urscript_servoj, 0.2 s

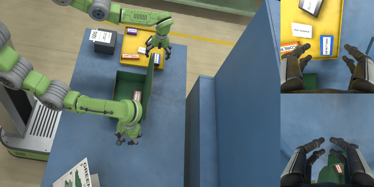R joints 12 20 35 60 126 141 -48, 602 -305 951, 8 0 -100, -94 33 -8, 12, tips 19 -14 146, 18 14 146, -18 15 146, -18 -14 146. L joints 3 53 2 37 146 106 -37, 699 234 887, 7 1 -100, 100 0 7, 89, tips 19 52 147, 18 -53 147, -18 -53 147, -18 53 147. Torso joints 749. Base. Camera 553 -748 2064, 6 52 -85, 98 11 13
servoj([0.2131, 0.3508, 0.6024, 1.0459, 2.2029, 2.4669, -0.8316]) # right
rq_move(230) # right
set_thumb([0.019, -0.014, 0.146]) # right
set_index([0.018, 0.014, 0.146]) # right
set_middle([-0.018, 0.015, 0.146]) # right
set_ring([-0.018, -0.014, 0.146]) # right
servoj([0.0578, 0.9301, 0.0272, 0.6403, 2.5535, 1.8485, -0.6467]) # left
rq_move(75) # left
set_thumb([0.019, 0.052, 0.147]) # left
set_index([0.018, -0.053, 0.147]) # left
set_middle([-0.018, -0.053, 0.147]) # left
set_ring([-0.018, 0.053, 0.147]) # left
set_torso([0.749])
set_base([0.000, 0.000, 0.0000])

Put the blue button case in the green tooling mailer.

rq_move(229) # right
set_index([0.018, 0.015, 0.146]) # right
set_ring([-0.018, -0.015, 0.146]) # right
servoj([0.0556, 0.9562, -0.0187, 0.6021, 2.5935, 1.7650, -0.6057]) # left
rq_move(103) # left
set_thumb([0.019, 0.048, 0.147]) # left
set_index([0.018, -0.041, 0.147]) # left
set_middle([-0.018, -0.042, 0.147]) # left
set_ring([-0.018, 0.042, 0.147]) # left
set_base([0.000, 0.000, -0.0001])
